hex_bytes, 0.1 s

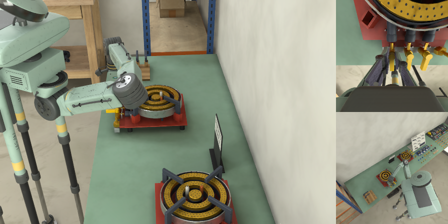R -233 928 1512, 0 100 0, 4 0 -100, 14. Base. Camera 1005, -1 56 83, 100 1 0

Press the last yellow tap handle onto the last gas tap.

800800827800800800FFF800800800
